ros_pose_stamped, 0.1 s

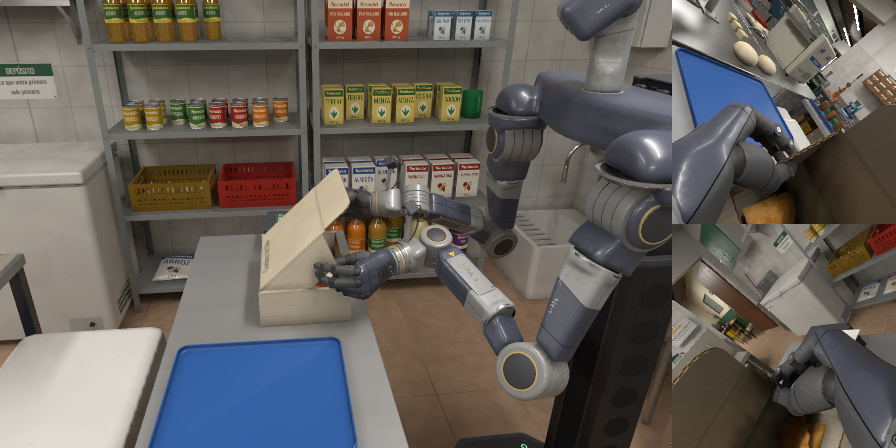R 548 -230 1050, 93 34 -13, 34 -94 -4, 2, tips 15 35 125, 21 51 126, 4 52 125, -13 51 122, -27 49 109. L 553 24 1023, 94 -33 -12, -32 -94 4, 0, tips 15 -37 124, 24 -50 125, 5 -51 125, -10 -43 56, -22 -42 51. Base. Camera 617 873 1496, -10 -91 -41, -99 11 0
right_pose: {position: {x: 0.5481, y: -0.2299, z: 1.0499}, orientation: {x: -0.744, y: -0.114, z: -0.646, w: 0.129}}
right_gripper: {position: 0.0022}
right_thumb: {thumb_x: 0.0148, thumb_y: 0.0348, thumb_z: 0.1251}
right_index: {index_x: 0.0210, index_y: 0.0514, index_z: 0.1259}
right_middle: {middle_x: 0.0035, middle_y: 0.0524, middle_z: 0.1251}
right_ring: {ring_x: -0.0129, ring_y: 0.0508, ring_z: 0.1216}
right_little: {little_x: -0.0271, little_y: 0.0493, little_z: 0.1093}
left_pose: {position: {x: 0.5526, y: 0.0245, z: 1.0232}, orientation: {x: 0.741, y: -0.110, z: 0.650, w: 0.125}}
left_gripper: {position: 0.0000}
left_thumb: {thumb_x: 0.0148, thumb_y: -0.0367, thumb_z: 0.1241}
left_index: {index_x: 0.0241, index_y: -0.0500, index_z: 0.1248}
left_middle: {middle_x: 0.0049, middle_y: -0.0509, middle_z: 0.1253}
left_ring: {ring_x: -0.0104, ring_y: -0.0425, ring_z: 0.0561}
left_little: {little_x: -0.0219, little_y: -0.0419, little_z: 0.0507}
base: {forward: 0.0000, left: 0.0000, turn_left: 0.000}

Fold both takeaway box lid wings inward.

right_pose: {position: {x: 0.5496, y: -0.2274, z: 1.0479}, orientation: {x: -0.745, y: -0.118, z: -0.643, w: 0.131}}
right_gripper: {position: 0.0110}
right_thumb: {thumb_x: 0.0148, thumb_y: 0.0303, thumb_z: 0.1240}
right_index: {index_x: 0.0210, index_y: 0.0589, index_z: 0.1259}
right_middle: {middle_x: 0.0035, middle_y: 0.0590, middle_z: 0.1251}
right_ring: {ring_x: -0.0129, ring_y: 0.0584, ring_z: 0.1217}
right_little: {little_x: -0.0271, little_y: 0.0554, little_z: 0.1093}
left_pose: {position: {x: 0.5529, y: 0.0217, z: 1.0196}, orientation: {x: 0.745, y: -0.115, z: 0.644, w: 0.129}}
left_gripper: {position: 0.0001}
left_thumb: {thumb_x: 0.0179, thumb_y: -0.0579, thumb_z: 0.1159}
left_index: {index_x: 0.0214, index_y: -0.0417, index_z: 0.1212}
left_middle: {middle_x: 0.0052, middle_y: -0.0392, middle_z: 0.1195}
left_ring: {ring_x: -0.0101, ring_y: -0.0424, ring_z: 0.0563}
left_little: {little_x: -0.0213, little_y: -0.0414, little_z: 0.0516}
base: {forward: 0.0000, left: -0.0001, turn_left: 0.000}
